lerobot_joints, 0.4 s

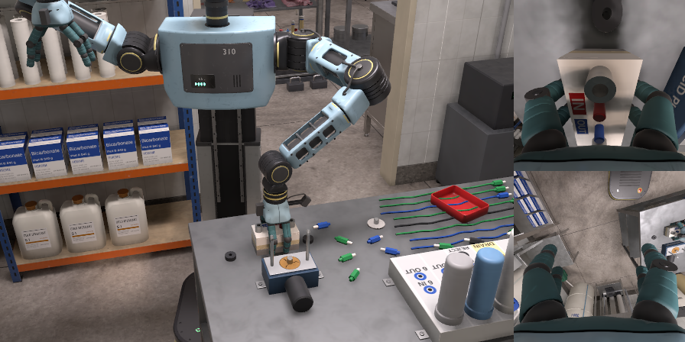R joints 167 58 -130 96 -51 116 123, 363 -331 489, 0 0 -100, 0 100 0, 112, tips 19 -66 131, 19 66 131, -19 66 131, -19 -66 131. L joints 94 37 -127 105 -96 56 83, 424 160 14, 0 0 -100, 97 25 0, 54, tips 18 35 131, 19 -35 131, -19 -35 131, -19 35 131. Torso joints 769. Base. Camera 1599 171 908, -86 -4 -50, -3 100 -2
{"right_j1.pos": 166.8, "right_j2.pos": 58.1, "right_j3.pos": -129.5, "right_j4.pos": 95.8, "right_j5.pos": -51.3, "right_j6.pos": 115.9, "right_j7.pos": 123.2, "right_grip.pos": 100, "right_thumb_x.pos": 18.6, "right_thumb_y.pos": -65.9, "right_thumb_z.pos": 131.1, "right_index_x.pos": 18.6, "right_index_y.pos": 65.7, "right_index_z.pos": 131.2, "right_middle_x.pos": -18.6, "right_middle_y.pos": 65.7, "right_middle_z.pos": 131.2, "right_ring_x.pos": -18.6, "right_ring_y.pos": -65.7, "right_ring_z.pos": 131.2, "left_j1.pos": 94.3, "left_j2.pos": 37.1, "left_j3.pos": -126.7, "left_j4.pos": 104.8, "left_j5.pos": -96.0, "left_j6.pos": 56.2, "left_j7.pos": 83.1, "left_grip.pos": 48, "left_thumb_x.pos": 18.5, "left_thumb_y.pos": 35.0, "left_thumb_z.pos": 131.1, "left_index_x.pos": 18.6, "left_index_y.pos": -35.2, "left_index_z.pos": 131.1, "left_middle_x.pos": -18.6, "left_middle_y.pos": -34.9, "left_middle_z.pos": 131.2, "left_ring_x.pos": -18.6, "left_ring_y.pos": 35.1, "left_ring_z.pos": 131.1, "t1.pos": 768.8, "forward.pos": 0.0, "left.pos": 0.0, "turn_left.pos": 0.0}

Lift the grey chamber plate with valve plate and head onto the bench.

{"right_j1.pos": 166.7, "right_j2.pos": 58.1, "right_j3.pos": -129.6, "right_j4.pos": 96.0, "right_j5.pos": -51.4, "right_j6.pos": 115.7, "right_j7.pos": 123.2, "right_grip.pos": 100, "right_thumb_x.pos": 18.6, "right_thumb_y.pos": -65.8, "right_thumb_z.pos": 131.2, "right_index_x.pos": 18.6, "right_index_y.pos": 65.7, "right_index_z.pos": 131.2, "right_middle_x.pos": -18.6, "right_middle_y.pos": 65.7, "right_middle_z.pos": 131.2, "right_ring_x.pos": -18.6, "right_ring_y.pos": -65.7, "right_ring_z.pos": 131.2, "left_j1.pos": 93.4, "left_j2.pos": 37.3, "left_j3.pos": -126.1, "left_j4.pos": 104.4, "left_j5.pos": -96.6, "left_j6.pos": 56.4, "left_j7.pos": 83.0, "left_grip.pos": 70, "left_thumb_x.pos": 18.5, "left_thumb_y.pos": 47.7, "left_thumb_z.pos": 131.0, "left_index_x.pos": 18.6, "left_index_y.pos": -48.9, "left_index_z.pos": 131.0, "left_middle_x.pos": -18.6, "left_middle_y.pos": -48.4, "left_middle_z.pos": 131.1, "left_ring_x.pos": -18.6, "left_ring_y.pos": 49.4, "left_ring_z.pos": 131.0, "t1.pos": 770.2, "forward.pos": 0.0, "left.pos": 0.0, "turn_left.pos": 0.0}
